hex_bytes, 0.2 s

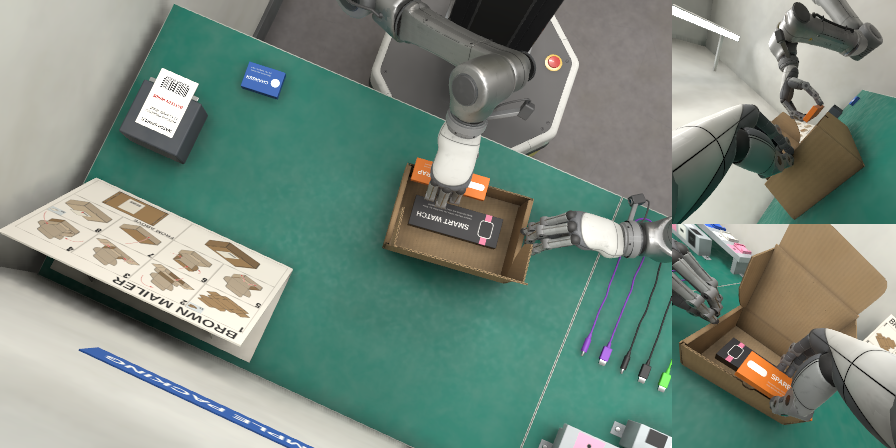R 199 1300 258, 0 100 0, -28 0 -96, 37, tips 14 22 134, 25 75 136, 7 76 135, -11 75 131. L 350 1333 159, -80 58 -13, 60 78 -20, 0, tips 18 -48 133, 25 -63 137, 7 -57 135, -11 -52 132. Base. Camera 1414, 0 99 14, 100 0 0

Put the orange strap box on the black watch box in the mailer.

90995E82A800800800C99800800800800800800800800800800800800800800800800800800FFF800800800800800800800800800800800800800800800
